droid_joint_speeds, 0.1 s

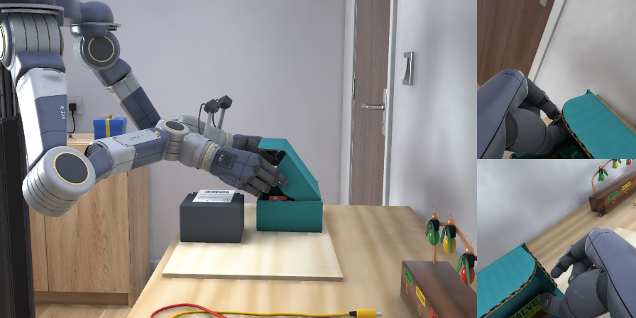R joints 52 39 -105 106 -30 -74 144, 547 -117 115, 75 40 -53, 53 -84 12, 11, tips 15 29 125, 15 65 126, 6 44 71, -10 41 64, -22 39 56. L joints 29 36 -89 97 -33 -88 150, 560 85 117, 82 -28 -49, -36 -93 -8, 0, tips 16 -42 124, 16 -55 125, 7 -45 63, -10 -43 56, -22 -42 51. Torso joints 573. Base. Camera 524 -1268 347, -5 99 -16, 100 5 0

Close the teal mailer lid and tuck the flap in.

[0.37, 0.08, -0.25, 0.38, 0.25, -0.05, -0.23, 0.75, -0.001, -0.091, 0.000, 0.002, 0.087, -0.003, 0.003, 0.006, 0.014, 0.000, 0.000, 0.000, 0.000, 0.000, 0.000, 0.00, 0.00, 0.00, -0.01, 0.00, 0.00, 0.01, 1.00, 0.000, 0.000, 0.000, 0.000, 0.000, 0.000, 0.000, 0.000, 0.000, 0.000, 0.000, 0.000, 0.000, 0.000, 0.000, 0.003, 0.000, 0.000, 0.00]
